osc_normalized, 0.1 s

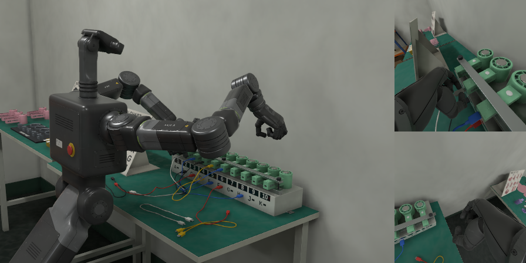R 472 -426 323, 14 26 -96, 65 -76 -11, 11, tips 18 28 107, 18 65 108, 7 44 74, -10 40 66, -21 40 60. L 540 157 101, 40 -1 -91, -13 -99 -5, 2, tips 19 -34 107, 18 -57 108, 7 -45 62, -11 -43 55, -22 -42 50. Base. Camera -779 -1593 776, 60 76 -25, 78 -62 1

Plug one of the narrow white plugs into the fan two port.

[0.000, 0.000, 0.000, 0.000, 0.000, 0.000, 0.77, 0.000, 0.000, 0.000, 0.000, 0.000, 0.000, 0.000, 0.000, 0.000, 0.000, 0.000, 0.000, 0.000, 0.000, 0.000, 0.005, -0.003, 0.000, 0.000, 0.000, 0.000, 1.00, 0.000, 0.006, 0.000, 0.000, 0.000, 0.000, 0.000, 0.000, 0.000, 0.000, 0.000, 0.000, 0.000, 0.000, 0.000, 0.000, 0.000, 0.000]
